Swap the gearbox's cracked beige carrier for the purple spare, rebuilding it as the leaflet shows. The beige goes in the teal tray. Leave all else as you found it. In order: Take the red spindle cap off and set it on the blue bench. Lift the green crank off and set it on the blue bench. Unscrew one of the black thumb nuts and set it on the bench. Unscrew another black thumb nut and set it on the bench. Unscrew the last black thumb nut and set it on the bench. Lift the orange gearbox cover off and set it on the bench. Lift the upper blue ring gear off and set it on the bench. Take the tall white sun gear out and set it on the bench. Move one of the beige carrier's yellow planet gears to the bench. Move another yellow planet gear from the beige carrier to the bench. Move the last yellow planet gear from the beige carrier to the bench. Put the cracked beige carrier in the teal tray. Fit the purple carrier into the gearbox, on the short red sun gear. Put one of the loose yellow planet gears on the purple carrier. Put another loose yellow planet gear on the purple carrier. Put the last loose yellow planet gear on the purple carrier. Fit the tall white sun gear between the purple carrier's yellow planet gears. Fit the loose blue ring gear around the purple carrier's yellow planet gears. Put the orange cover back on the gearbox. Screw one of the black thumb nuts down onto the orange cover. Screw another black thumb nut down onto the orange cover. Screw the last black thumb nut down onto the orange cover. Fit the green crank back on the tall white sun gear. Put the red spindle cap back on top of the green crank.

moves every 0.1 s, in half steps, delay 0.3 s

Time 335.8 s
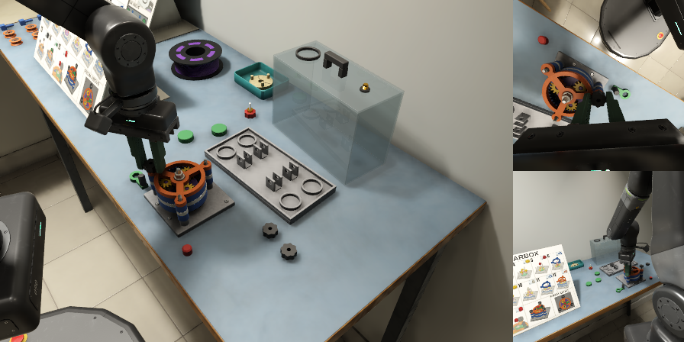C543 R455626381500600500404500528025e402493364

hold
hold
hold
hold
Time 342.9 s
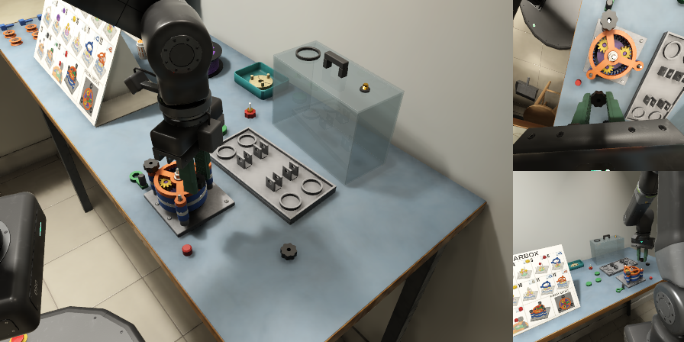C543 R475618362500600500537500593024e411494357

R496510500502486500500
hold
R500498500500500500500
hold
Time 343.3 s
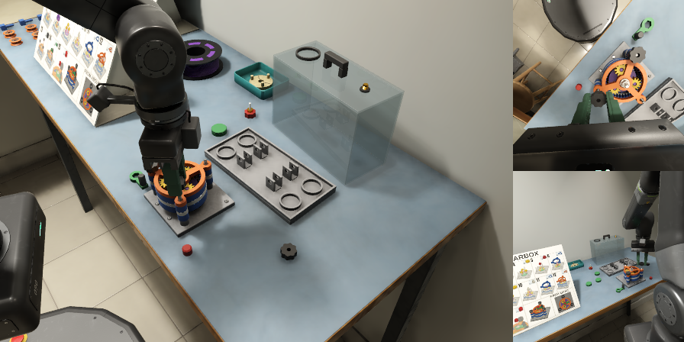C543 R469620363500600500503500600024e406493357

R498500500
R498502500
R498508500
R500514500
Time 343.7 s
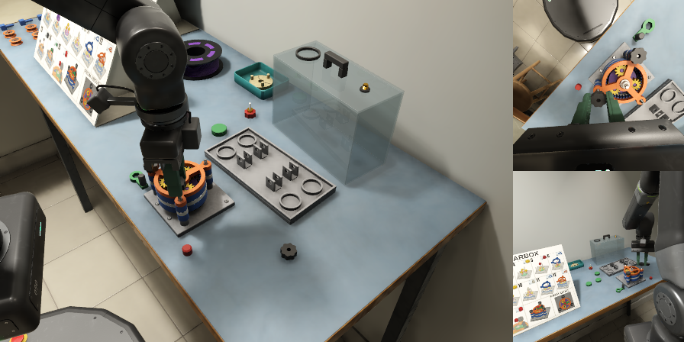C543 R469620363500600500503500600024e407493357

R500516498
R498516498
R498516500
R498512500
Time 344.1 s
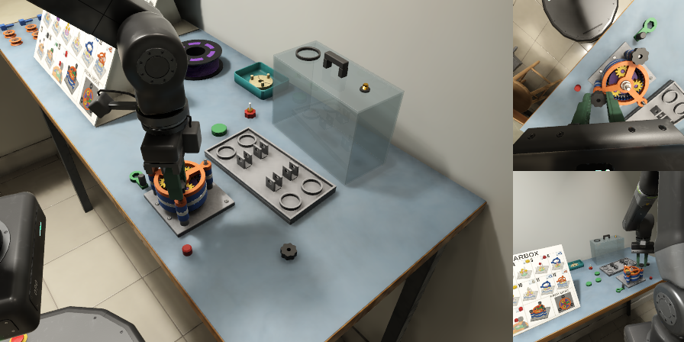C543 R469622363500600500503500600024e408494358

R498506500
hold
hold
R498502500500530500500
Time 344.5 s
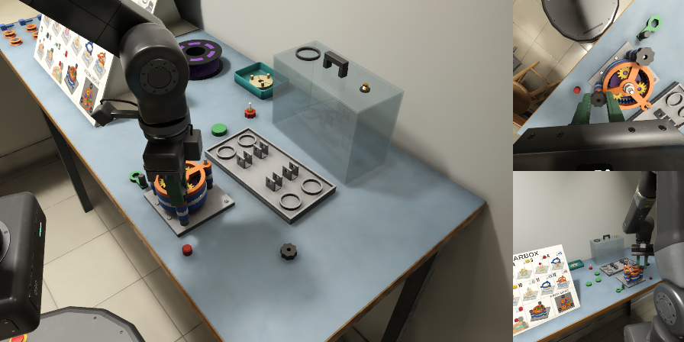C543 R469625363500600500503500600024e411495359

R498502500500562500500
R498502500500588500500
R498502500500606500500
R498502500500616500500
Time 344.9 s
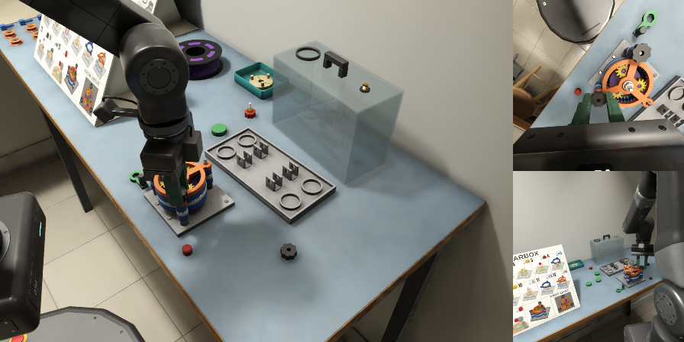C543 R469625363500600500517500599024e411495359

R498502500500620500500
R498502500500620500500
R498502502500618500500
R498502502500618500500
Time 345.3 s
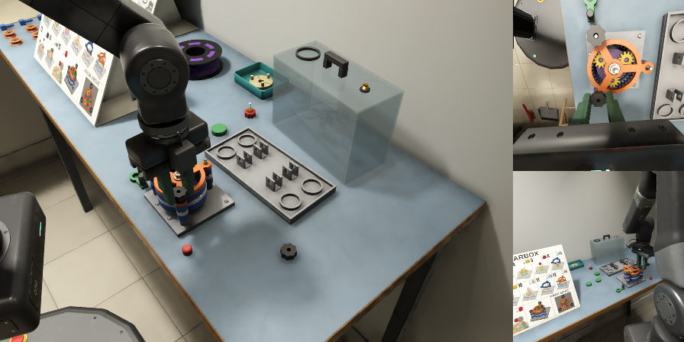C543 R469625363500600500581500558024e411495359

R498502502500618500500
R498502500500618500500
R498502500500618500500
R498502502500620500500
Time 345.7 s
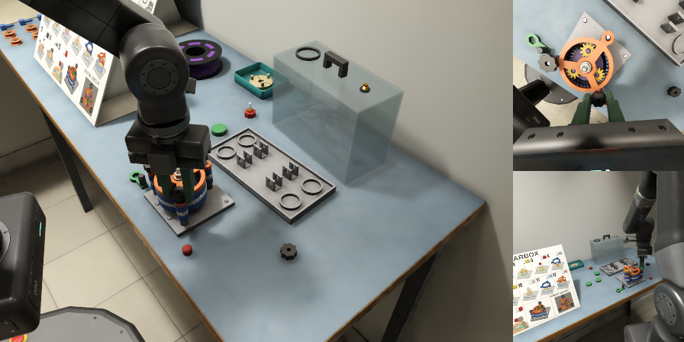C543 R469625363500600500597500476024e411495359

R498502502500620500500
R498502502500618500500
R498502502500618500500
R498502502500618500500
